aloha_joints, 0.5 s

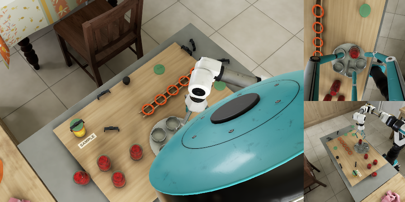R joints 119 85 -100 118 -82 100 55, 389 -366 163, 0 0 -100, -93 36 0, 79, tips 0 -46 199, 39 22 200, -40 23 199. Torso joints 264. Base. Camera 36 170 1461, 36 -32 -88, -67 -75 0
[2.077, 1.483, -1.743, 2.063, -1.439, 1.750, 0.959, 0.45, 0.000, -0.046, 0.199, 0.039, 0.022, 0.200, -0.040, 0.023, 0.199, 0.264, 0.000, 0.000, 0.000]

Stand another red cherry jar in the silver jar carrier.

[2.046, 1.250, -1.701, 2.115, -1.365, 1.697, 1.257, 0.41, 0.000, -0.042, 0.199, 0.037, 0.021, 0.199, -0.037, 0.022, 0.199, 0.264, 0.000, 0.000, 0.000]
